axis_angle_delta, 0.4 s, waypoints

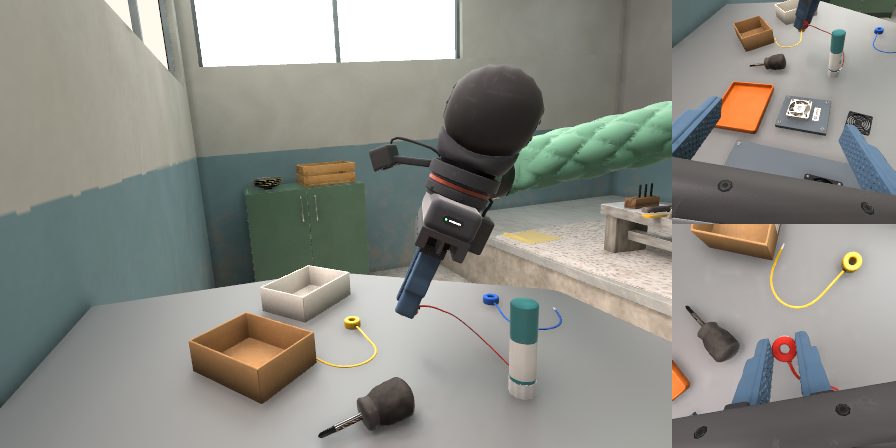R 847 -26 83, 39 -11 -91, -27 -96 0, 22. L 740 284 133, 44 -80 -41, -89 -33 -33, 110. Camera 945 380 260, -6 -98 -21, -99 8 -7

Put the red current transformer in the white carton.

right position: 3.8 -3.3 9.0; rotation: -0.01 -0.04 1.00 15.2; gripper: 1.2
left position: 0.1 0.0 0.0; rotation: 0.76 -0.62 0.21 0.1
